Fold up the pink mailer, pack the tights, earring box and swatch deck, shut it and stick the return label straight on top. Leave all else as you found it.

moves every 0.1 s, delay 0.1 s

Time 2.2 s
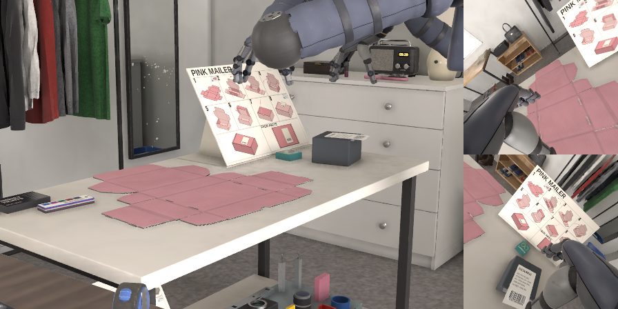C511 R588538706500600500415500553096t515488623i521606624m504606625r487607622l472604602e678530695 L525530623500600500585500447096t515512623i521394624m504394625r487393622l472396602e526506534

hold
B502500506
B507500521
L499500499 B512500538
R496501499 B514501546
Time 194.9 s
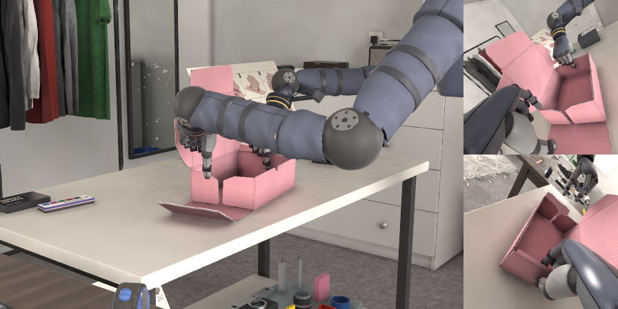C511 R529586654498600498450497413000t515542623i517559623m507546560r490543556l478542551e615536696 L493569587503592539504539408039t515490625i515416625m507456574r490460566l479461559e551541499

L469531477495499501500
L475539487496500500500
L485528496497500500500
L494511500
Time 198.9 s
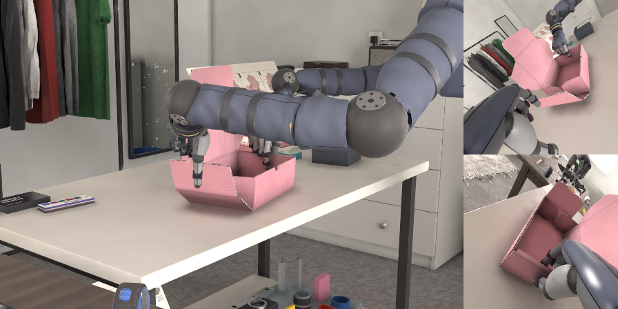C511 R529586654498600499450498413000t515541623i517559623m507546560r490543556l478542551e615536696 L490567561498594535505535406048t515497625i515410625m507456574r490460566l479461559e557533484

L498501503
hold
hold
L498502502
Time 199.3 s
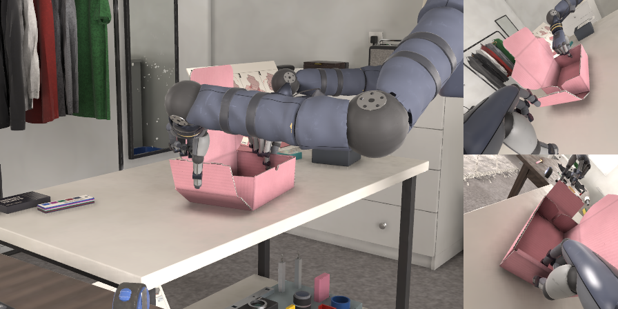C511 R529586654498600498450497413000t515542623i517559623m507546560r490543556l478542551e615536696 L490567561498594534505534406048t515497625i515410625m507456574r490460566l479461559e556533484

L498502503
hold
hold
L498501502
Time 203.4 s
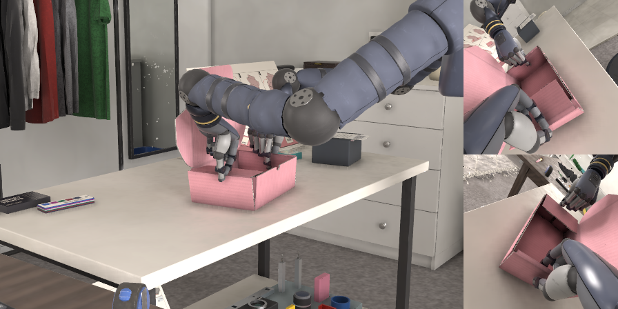C511 R529586654498600499450498413000t514540623i517557623m507546560r490543556l478542551e615536696 L503579601499600500458499409000t516472624i520465612m507456565r490459558l479460552e538536521

L497508497m500500503r500500502l500500502
L497503496503500497500t500494499i496477511
L496502496509500495500t500498499i496477510m500500505r500500502l501502502
L495504496513500494500t500503500i496477507m500500506r500503504l501502503
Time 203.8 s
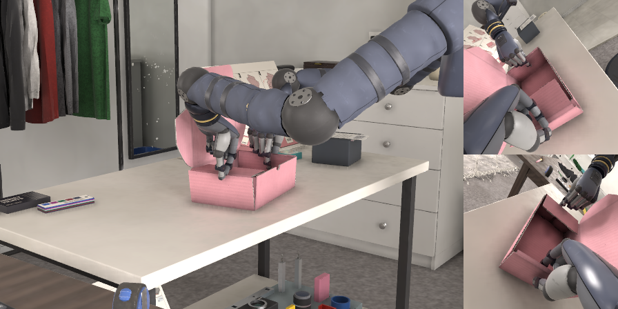C511 R529586654498600499450498413000t514540623i517557623m507546560r490543556l478542551e615536696 L503578600500600501457501410000t515469624i519458618m507456567r490459559l478459554e538536520

L495505496515500493500t499505501i497483504m500500502r500501506l500501502e507506491
L496504497516500492500t500505501i497481504m499500502l500500502
L496503498516500491500i497480504m499500502r500499503l500500502
L497503499516500491500t500502500i497479504m500500503
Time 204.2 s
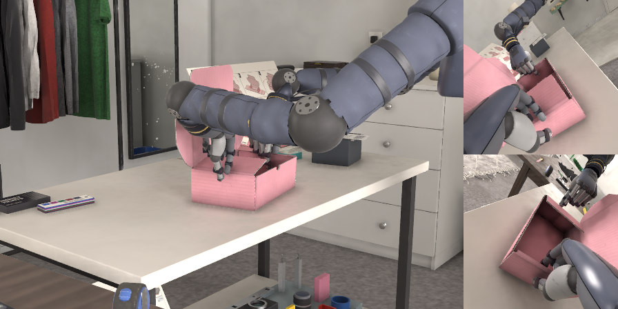C511 R529586654498600499450498413000t514540623i517557623m507546560r490543556l478542551e615536697 L502577599510597522458524413008t515473624i517444623m507456571r490460565l478461556e541539516

L497503499516500492500i497478503l500500502
L498503499516501492500t500502500i497478503
L497504498516501492500i499489500
L496503497515500492500t500503500
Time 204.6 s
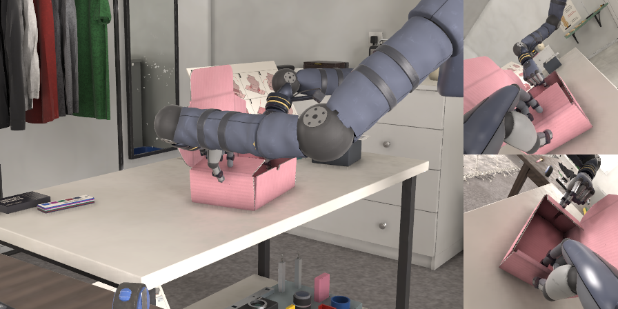C511 R529586654498600499450498413000t515540623i517557623m507546560r490543556l478542551e615536697 L502576599521587544461549422021t515475624i514422626m507456574r490460566l478461559e543542518

L496503498513500493500t500502500i501501500
L497503500509500495500t501493499i502502499
L499504502t501484497i502513498m500500498r500500498l501500499
L499504504t501486497i502511498
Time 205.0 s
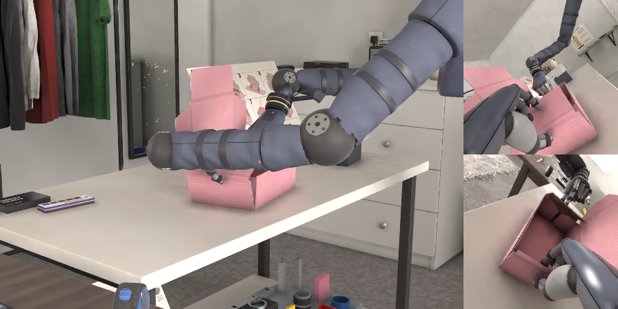C511 R529586654498600499450498413000t515540623i517557623m507546560r490543556l478542551e615536697 L502576598529575559466566433025t515477624i514419626m507456574r490460566l478461559e545545522

L499504505498501500500t500499500i500505500m500500499r500500499
L499504505t499515502i499494501m500500501r500500501l500500501
L500504504498500501500t499519502i499492501m500500502r500500502
L500504504t500516501i500493501
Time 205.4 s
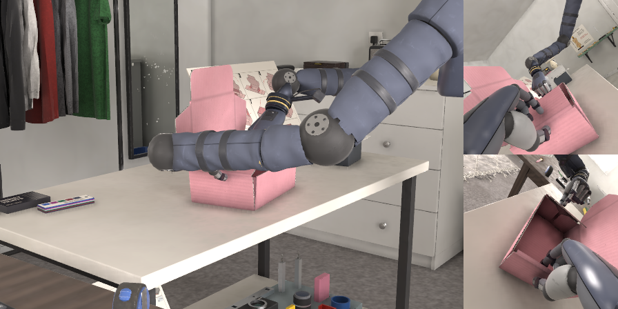C511 R529586654498600499450498413000t515540623i517557623m507546560r490543556l478542551e615536697 L503577599530575559466566433014t515471624i515427625m507456573r490460565l479461558e545545523

L499504504498500500500t500510500i500493500
L499504504498500500500i500494500
Li500495500
Li500497500
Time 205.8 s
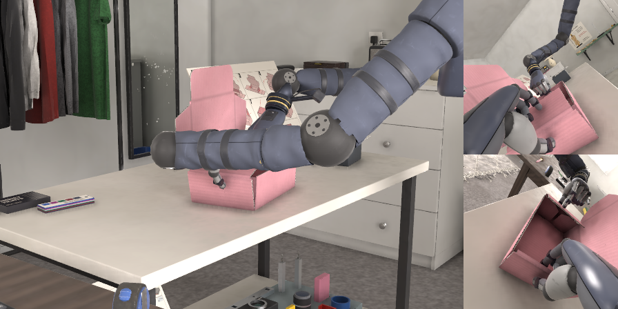C511 R529586654498600499450498413000t515540623i517557623m507546560r490543556l478542551e615536697 L504578601529577558465564432034t515487625i515419626m507456574r490460566l479461559e545545523

hold
Li500500499
Li500501500
hold
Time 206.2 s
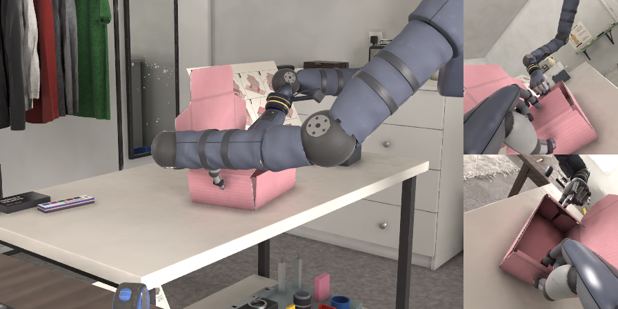C511 R529586654498600499450498413000t515540623i517557623m507546560r490543556l478542551e615536697 L504578601529577557465564431037t515488625i515416625m507456574r490460566l479461559e545546522

L497503500i500502500
Li500502500
Li500502500
hold
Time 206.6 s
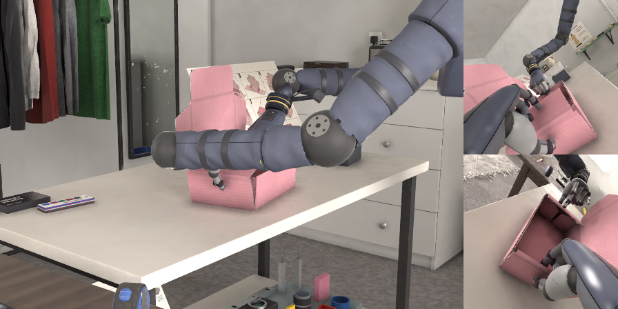C511 R529586654498600499450498413000t515540623i517557623m507546560r490543556l478542551e615536697 L504578601529577557465564431037t515488625i515417625m507456574r490460566l479461559e545545522

Li500501500
L497503502
L500504508498500501500
L503505513495500502500t500498500i500503500
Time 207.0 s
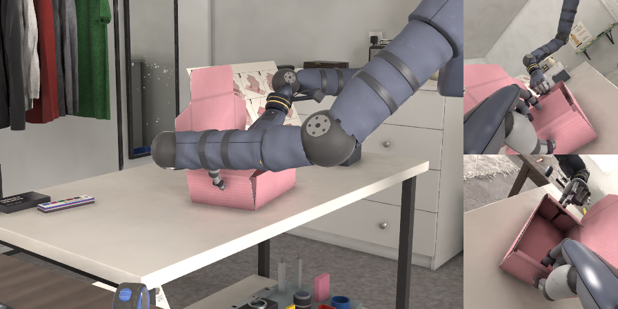C511 R529586654498600499450498413000t515540623i517557623m507546560r490543556l478542551e615536697 L504578601528577557465564431036t515488625i515418625m507456574r490460566l479461559e545545523

L504506512491500504500t501493500i501508500m500500499r500500499
L502506508487500506500m500500498r500500498l500500499
L500506506484500508500t501492499i501507499l500499498
L500506506484500508500t501492499i500506499m500500498r500500498
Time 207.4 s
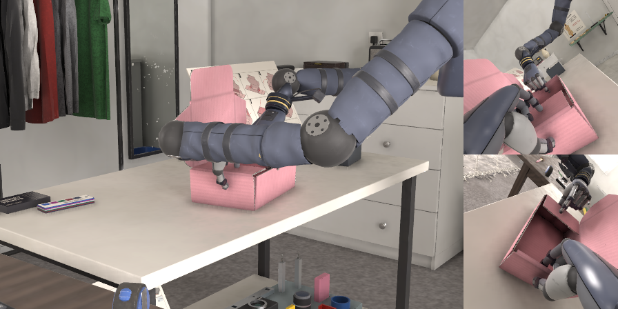C511 R529586654498600499450498413000t515540623i517557623m507546560r490543556l478542551e615536697 L505580605523585547461552424030t515485625i516423625m507456573r490460565l479461559e545545522

L499506504484500507500t501492499i500506499e492490495
L499507503485500507500
L498506502486500507500t501494500i500505500
L498506501487500506500i500505500
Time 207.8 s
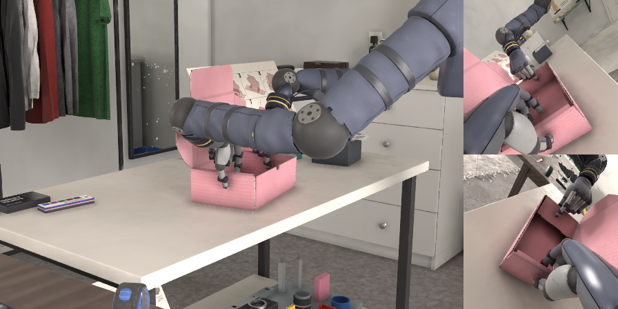C511 R529586654498600499450498413000t515540623i517557623m507546560r490543556l478542551e615536697 L506582605512596525457528414023t515480624i516427625m507456571r490460563l479460557e542541520

L497506500489499505500t500495500i500506500
L497505499491500504500t500494499i500506499m500500499
L496504499492500504500t500494499i500506499
L496505499493500503500t501494499i501506499
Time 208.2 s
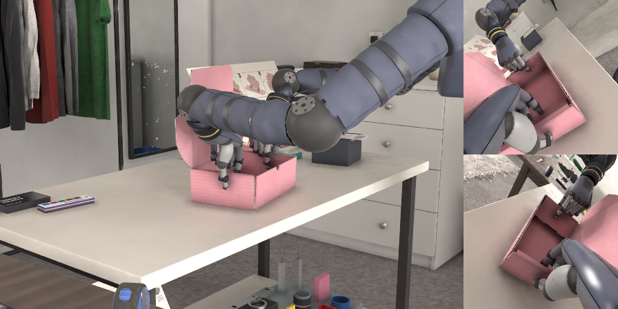C511 R529586654498600499450498413000t515540623i517557623m507546560r490543556l478542551e615536697 L505583604505599510456511411019t515477624i515431625m507456571r490460563l479460557e539539521

L496504499496500502500
Lt500497500i501507499
hold
Li500507499
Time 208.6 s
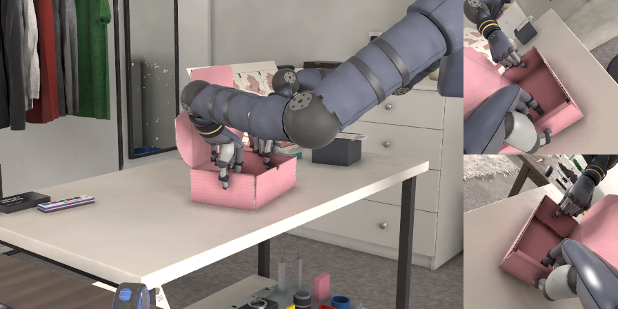C511 R529586654498600499450498413000t515540623i517557623m507546560r490543556l478542551e615536697 L505584604500600502455502411013t516472623i516432625m507456570r490460563l479460557e539538522

Lt500497500i501508499
L497502499499499500500
L495500496498498500500t500496499i501508498
L494499494497497500500i500508498
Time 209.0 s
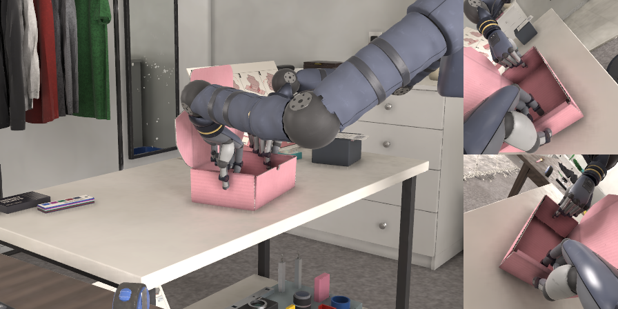C511 R529586654498600499450498413000t515540623i517557623m507546560r490543556l478542551e615536697 L505584604500600502455502411012t515472624i516433625m507456570r490460563l479460557e539538521

L494500495t500496499
L494503496499499500500
hold
hold
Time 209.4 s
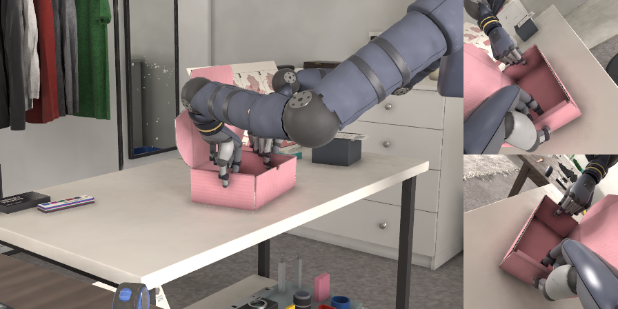C511 R529586654498600499450498413000t515540623i517557623m507546560r490543556l478542551e615536697 L504583602500600499458499409008t515467623i515433625m507456570r490460563l479460557e538537520

Ll500500499
Lt500498500i501509498r499500499
R497502500500500500500 L497502500t500496499i501511497m500500499
Lt501495499i502512497r500499499
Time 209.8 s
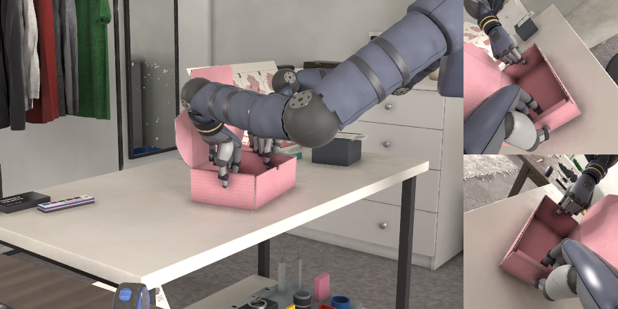C511 R529586654498600499450498413000t515540623i517557623m507546560r490543556l478542551e615536697 L504583602500600499458499409007t516466623i515433625m507456570r490460563l478460557e538537520

Lt501494498i502512497r500499499l501500499
Lt501492498m500500499r500499499
R502503501 L501500501t500491497i501511497r500500499
Lt500490497i501512497r500500499l500500499
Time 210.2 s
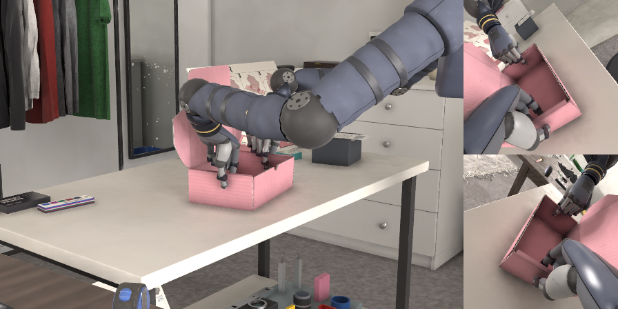C511 R528586654497600499450498413000t515541623i517559623m507546562r490543556l478542551e615536697 L503584602500600499458499409003t516465623i516439624m507456569r490459562l479460556e538537520

R502504501500500499500 Lt500492498i501509498
R503510502501499497500 Lt501497499i501503499
R504516503502497496500 Lt500501500i500499500r500500501l500500501
R504517503502497496500 L497499499t500502500i500497500
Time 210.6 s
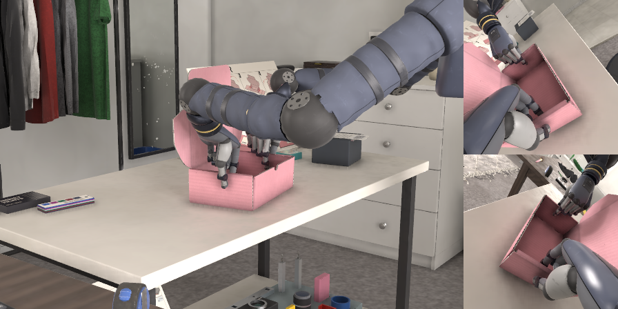C511 R528586654498600499451499413000t515541623i517559623m507546561r490543556l478542551e614536696 L503584602500600499458499409003t516465623i516439625m507456569r490459561l479460555e538537520

L494497497501500499500t500499500i500504499m499500505r500501505l500501504
R504517503501500497500 L494499497t501484496i503520494m500500503r500500502l501501502
L496502498500499500500t503472489i506533486m500500499r500499498l501500499
Lt504471486i507536483r500500497
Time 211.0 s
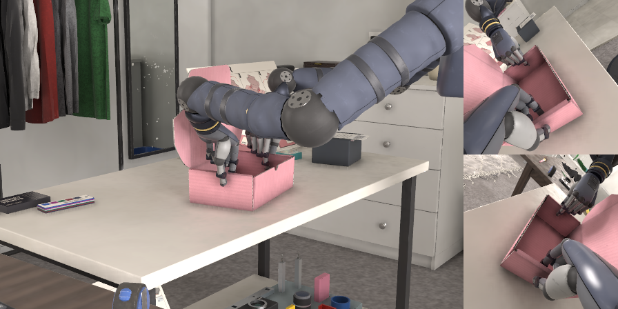C511 R528586654499600501453500412000t515541623i517559623m507546560r490543556l478542551e613536696 L503582601501600501458501409003t516463622i515435625m506456572r490460565l478461558e538537520

Lm500500497r500500497
Lm500500497r500500497l500499498
Lm500500497l500499498
L498502500t503474487m500500497r500500497l500499498
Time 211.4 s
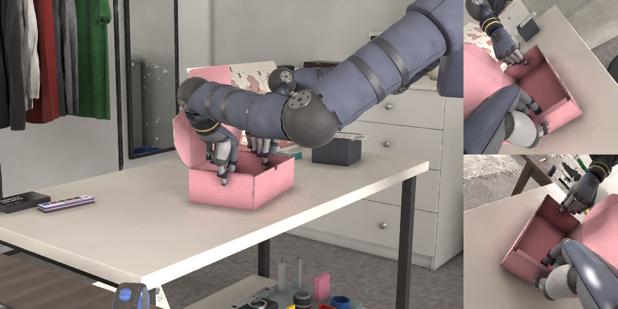C511 R528586654499600501452500412000t515541623i517559623m507546560r490543556l478542551e613536696 L503582601500600501459501409000t516460622i516440625m507456568r490459561l479460555e538537520

hold
Lt503474486i506531484m500500497r500499498l500499498
L498506500
L498510499
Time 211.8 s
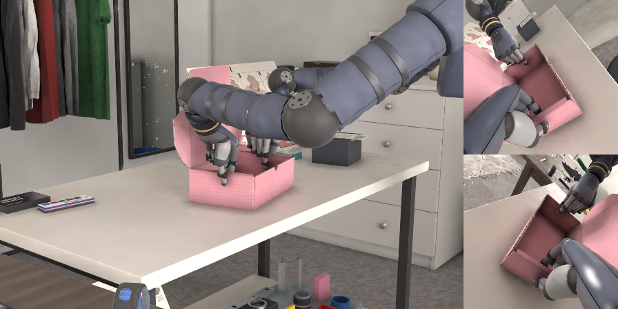C511 R528586654499600501452500412000t515541623i517559623m507546560r490543556l478542551e613536696 L503583601500600501459501409000t516459622i516441624m507456565r490459558l478459553e538537520

L498513498t503474487m500499499r499499499l500500499
L498517498
L498521497
L498524497
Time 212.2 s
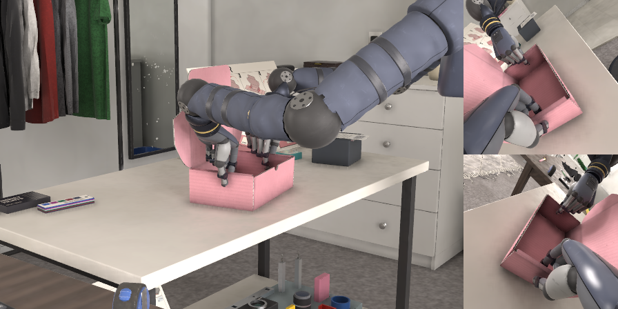C511 R528586654499600501452500412000t515541623i517559623m507546561r490543556l478542551e613536696 L502583601500600502459502409000t516458621i516441624m507455563r490458557l478458551e539537520

L498523497
hold
hold
R503511502 L500511499
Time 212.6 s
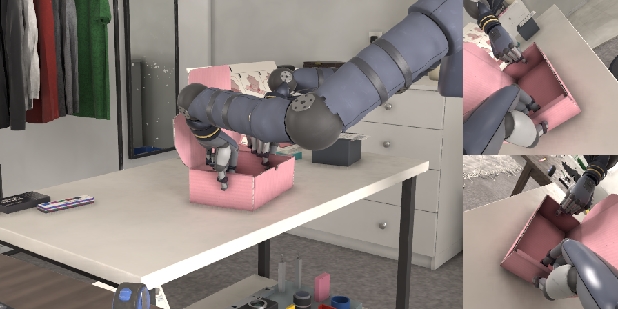C511 R528586654499600501452500412000t515541623i517559623m507546561r490543556l478542551e613536696 L502585601500600502459502409000t516458621i516441624m507455562r490458556l478458551e539538520

R502505501t504525489i503479491m500499502 L501505501t503480491i504525489
R502505501t501508497i501492498m500500501 L501505501t501493497i501509497
R502505501t500499500i499500500 Lt500500499i500499500
Rt500498500i499502500 L501505500t500501500i500497500
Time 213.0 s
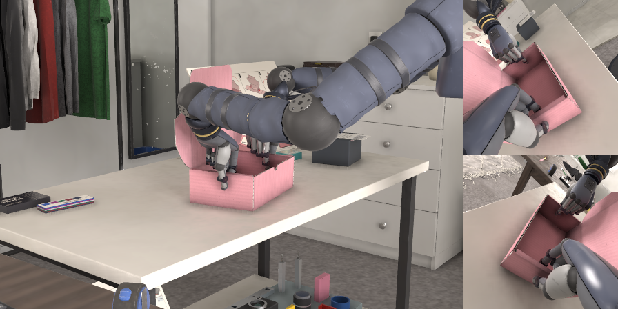C511 R528586654501600501452501412000t515541623i518560624m507546561r490543556l478542551e613535696 L503585601500600501459501409000t516460622i517441624m507455563r490458556l478458551e539538520

Rt500497500i500502500 Lt500502500i500496500
Rt500496500i500503500 Lt501503500i500496500
Rt500484501i499512501m500498506r500499502l501498502 Lt500514501i499490500m500500503r500500502l500501501
Rm500495508r500498506l501497503 Lt500516502i499493501m499501509r500502507l501502505
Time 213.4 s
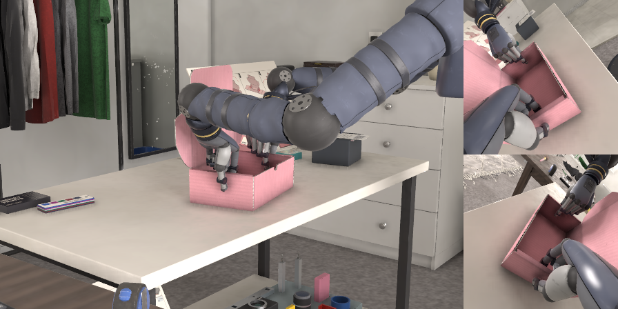C511 R529586654501600501453502412002t515537623i517563624m507547561r490543556l478542551e613535696 L503585601500600500459501409002t515463622i516437625m507455562r490458556l478458551e539538520

Ri499507501m499496511r500499504l500498505 Lt499512502i499495501l500501504
Ri499500500m499501511r500499503 Lt500505501m499501513r500501502
R501505500t500495500i499501500m499501511r500500502l500500503 L499503500t500504501i500496500m500499510r500500502l500500502
R501493500t501491500i500506500m500501512 L499491500t500508501i500492500m500498511r500500502
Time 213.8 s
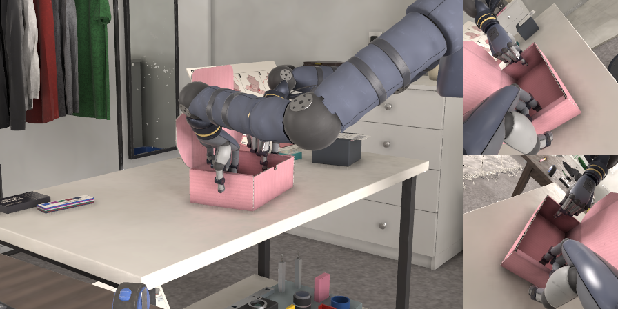C511 R529585655501600501452501412019t514523624i516573625m506542567r490541561l478539556e613535696 L503585601500600501459501409019t515478624i515429626m506457568r490459563l478460555e539538520

R500478500i500507500m500502511r500500502l500500502 L499477500t500507500m500498510r500501503
R499459500r500500502 L499459501t500505500m500499504r500500502l501500502
R501451500t500498500m500501497l500500502 L501451500m500500499r500500502
R502467499m500500495r500500502 L502466499m500500496
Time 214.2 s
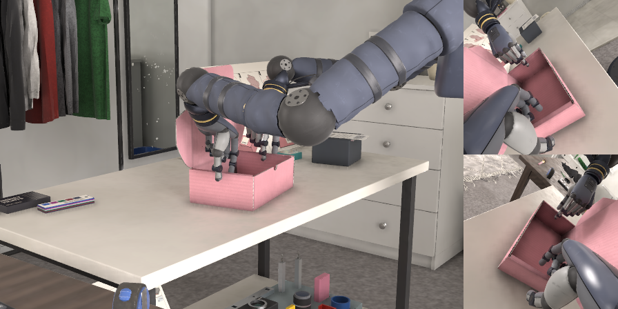C511 R529576655502600501453502412031t515515624i515579625m506544580r490541564l478539558e612532698 L502575601500600500459500409031t515485624i515421626m506456580r490460565l478460557e537535519

R501489499m500499495 Lm500501495l500500501
hold
Rr500499501 Ll500501501
hold
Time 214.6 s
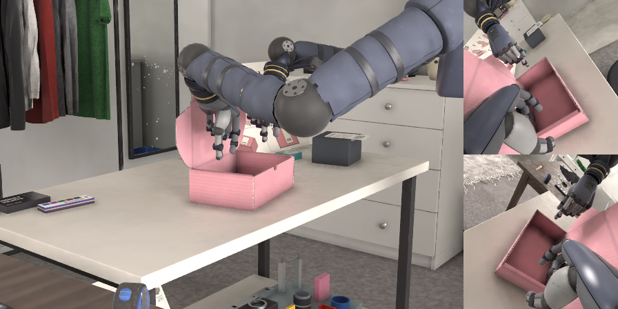C511 R529567655502600501453502412032t515514624i515579625m506543575r490541565l478539559e611529700 L503566601500600500459500409032t515486624i515421626m506456575r490460566l478460559e535532518

hold
L501499500
R500500500 L502499500
L502498500
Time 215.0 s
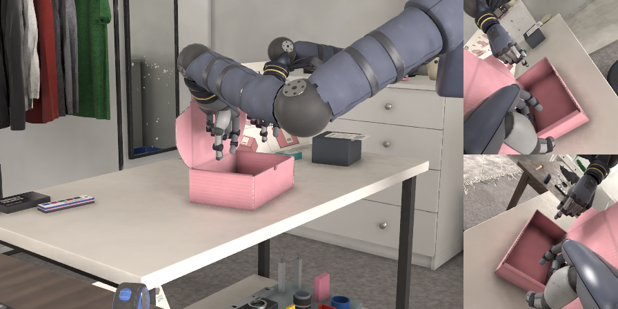C511 R529567654502600501453502412032t515514624i515579625m506543575r490540566l478539559e611529700 L503566601500600500459500409032t515486624i515421626m506457574r490460566l478461560e535532518

hold
hold
R501500500
hold
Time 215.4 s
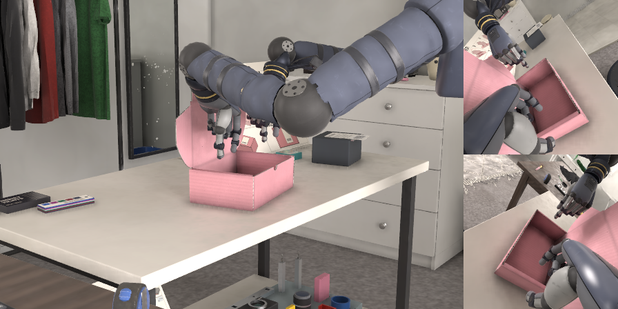C511 R529567654502600501453502412032t515514624i515579625m506543575r490540566l478539559e611529700 L504566601500600500459500409032t515486624i515421626m506457574r490460566l478461560e535532518

Lt500501500i500498500m500500501
Lt500506501i501492501m500499510r500500503l501500501
Lt500515501i503484501m499492529r500500521l502503511
Lt500521499i505478499m498465546r498477548l500492536
Lt500520498i505485499m498446539r496447551l495461547
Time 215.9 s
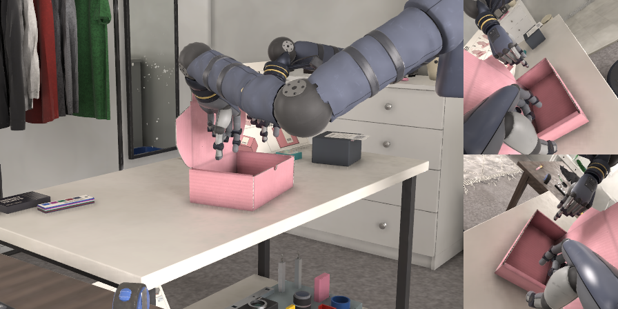C511 R529567655502600501453502412032t515514624i515579625m506543575r490540566l478539559e611529700 L503566601500600500459500409050t515496626i517409627m505454595r490461580l480464567e535532518

Li503490498m499452520r498436531l491435529
Li501496499m500469504r500460508l493449508
Lm500486500r501480498l498473495
Ll500489496
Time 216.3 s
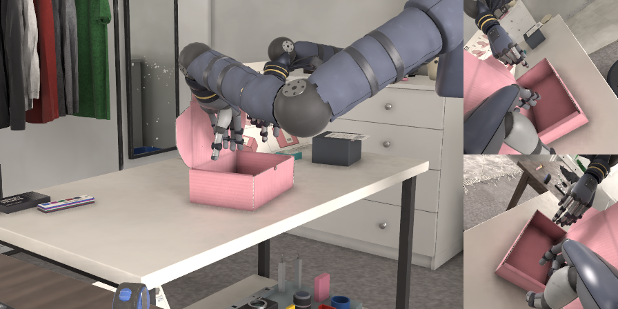C511 R529567655502600501453502412032t515514624i515579625m506543575r490540566l478539559e611529700 L503566601500600500459500409096t515512623i521396625m504401626r487401623l472407607e535532518

Lr500495499
Rt500497501i500505501m500500505r500500501 Ll500497498
Rt500489501i502511501m499506523r500497513l501497506
Rt500480500i504520500m498529544r498514542l501502529 Ll500498499
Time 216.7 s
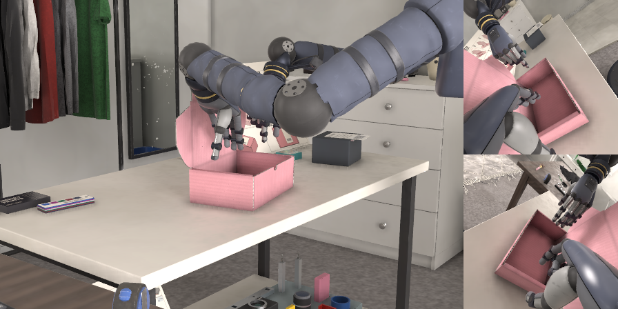C511 R529567655502600501453502412035t515512625i515582626m506543578r490540567l478539560e611529700 L503566601500600500459500409096t515512623i521395624m504394626r487394622l472398604e535532518

Rt500478498i505518499m498551544r496543553l497528547
Rm498556526r497569538l492558538
Ri502507498m501532506r499549515l493557515
Ri501504499m500517499r501527500l497539495
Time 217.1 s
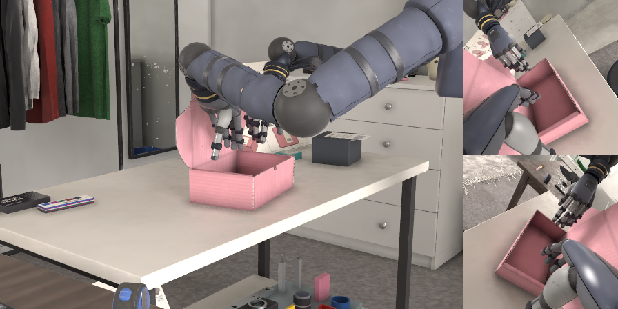C511 R529567654502600501453502412091t515490624i520602625m504590626r487578622l475564608e611529700 L503566601500600500459500409096t515512623i521395624m504394626r487394622l472396602e535532518

Rr501509498l500514495
R504500497l500506497 L505500499
R518500488m500501500l500503498 L522500497
R532500479 L538500494
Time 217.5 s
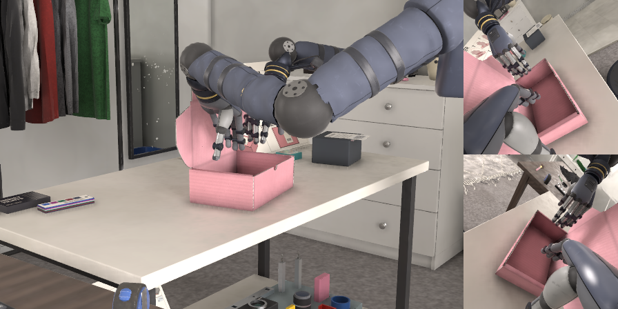C511 R531567653502600501453502412096t515488623i521606624m504606625r488607622l472602604e612529700 L505566601500600500459500409096t515512623i521395624m504394626r487394622l472396602e536532517

R539499475e523503510 L546499492
R536499477 L543499493
R521500486 L525500496
R506501496
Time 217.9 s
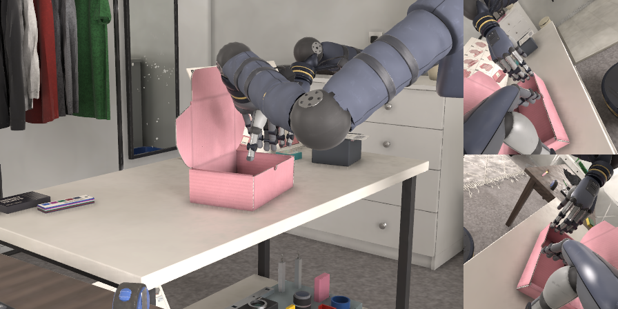C511 R546567644501600502453502412096t515488623i521606624m504606625r488607622l473601604e621531704 L523566598500600500459500409096t515512623i521394624m504394626r487394622l472396602e541535508

hold
hold
hold
hold
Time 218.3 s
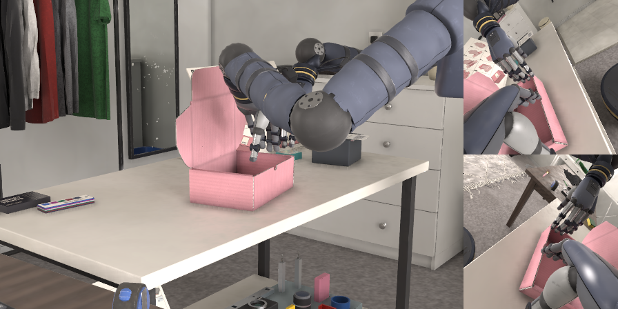C511 R546567644502600501453502412096t515488623i521606624m504606625r488607622l473601604e622531704 L523566598500600500459500409096t515512623i521394624m504394626r487394622l472396602e541536507

B500500502
B500500508
B500500516
B500500524
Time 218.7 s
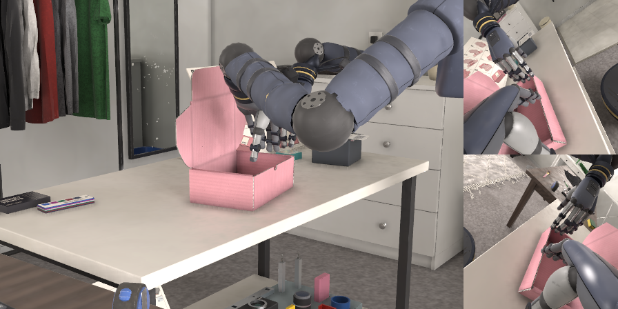C511 R545567642502600501454502411096t515488623i521606624m504606625r488607622l473601604e621531704 L523566596500600500460500408096t515512623i521394624m504394626r487394622l472396602e542536507

R500499498 B500500532
L500500499 B500500540
L500500499 B500500546
B500500552
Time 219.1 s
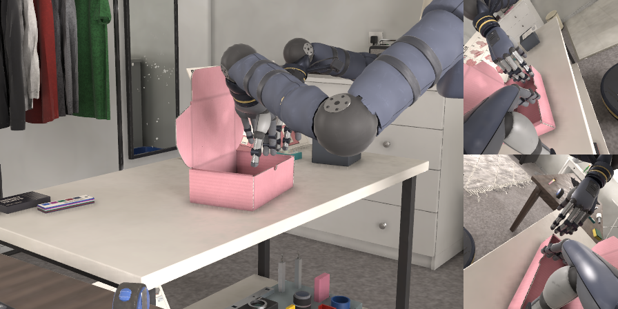C511 R539567631502600501463502407096t515488623i521606624m504606625r488607622l473601604e609531701 L522566584500600500470500405096t515512623i521394624m504394626r487394622l472396602e549536498

L500500499 B500500558
R500500499 B500500564
B500500569
L501500499 B501500574
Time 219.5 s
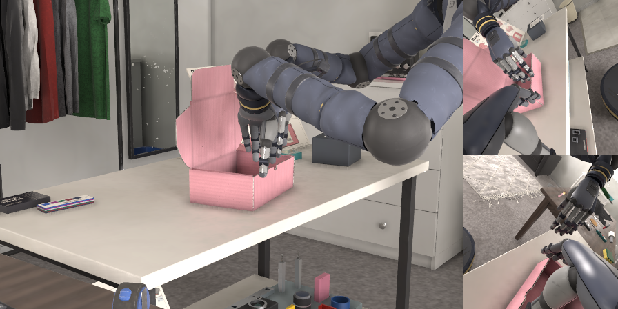C511 R532567612501600502481502402096t515488623i521606624m504606625r488607622l473601604e589531693 L523566562500600500488500401096t515512623i521394624m504394626r487394622l472396602e565535483

R500500500500499500500 B501500577
B500500580
B500500582
B500500583
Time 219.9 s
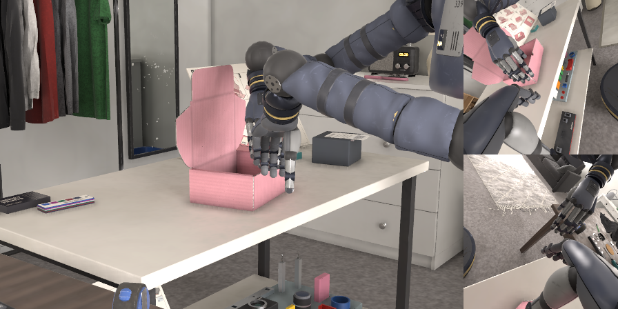C511 R527567585501600502505502400096t515488623i521606624m504606625r488607622l473601604e564531678 L531566534500600500511500401096t515512623i521394624m504394626r487394622l472396602e589535467

B501500583
L500500500 B501500583
R500500500 B500500583
B500500581
